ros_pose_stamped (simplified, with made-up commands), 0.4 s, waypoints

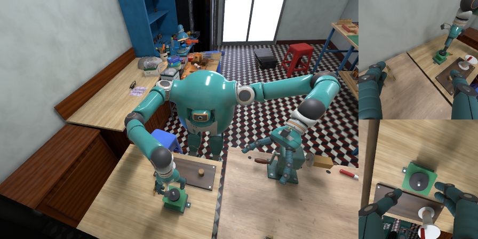R 581 -56 135, 1 1 -100, 33 -94 -1, 66, tips 0 -42 146, 12 41 147, -12 42 147. L 500 278 300, 61 -54 -58, -67 -74 -1, 126, tips 0 75 146, 12 -74 147, -12 -74 147. Base. Camera 849 133 830, -68 -26 -68, -25 96 -12
right_pose: {position: {x: 0.5808, y: -0.0559, z: 0.1351}, orientation: {x: -0.985, y: -0.170, z: -0.004, w: 0.003}}
right_gripper: {position: 0.0662}
right_thumb: {thumb_x: 0.0000, thumb_y: -0.0420, thumb_z: 0.1455}
right_index: {index_x: 0.0115, index_y: 0.0410, index_z: 0.1466}
right_middle: {middle_x: -0.0115, middle_y: 0.0416, middle_z: 0.1466}
left_pose: {position: {x: 0.5000, y: 0.2782, z: 0.3003}, orientation: {x: 0.829, y: -0.320, z: 0.429, w: 0.162}}
left_gripper: {position: 0.1261}
left_thumb: {thumb_x: 0.0000, thumb_y: 0.0754, thumb_z: 0.1455}
left_index: {index_x: 0.0115, index_y: -0.0741, index_z: 0.1465}
left_middle: {middle_x: -0.0115, middle_y: -0.0741, middle_z: 0.1465}
base: {forward: 0.0000, left: 0.0000, turn_left: 0.000}

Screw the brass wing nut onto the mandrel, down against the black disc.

right_pose: {position: {x: 0.5700, y: -0.1077, z: 0.1331}, orientation: {x: -0.986, y: -0.166, z: -0.003, w: 0.004}}
right_gripper: {position: 0.0340}
right_thumb: {thumb_x: 0.0000, thumb_y: -0.0263, thumb_z: 0.1456}
right_index: {index_x: 0.0115, index_y: 0.0255, index_z: 0.1467}
right_middle: {middle_x: -0.0115, middle_y: 0.0260, middle_z: 0.1467}
left_pose: {position: {x: 0.4994, y: 0.2787, z: 0.3010}, orientation: {x: 0.829, y: -0.320, z: 0.429, w: 0.162}}
left_thumb: {thumb_x: 0.0000, thumb_y: 0.0757, thumb_z: 0.1457}
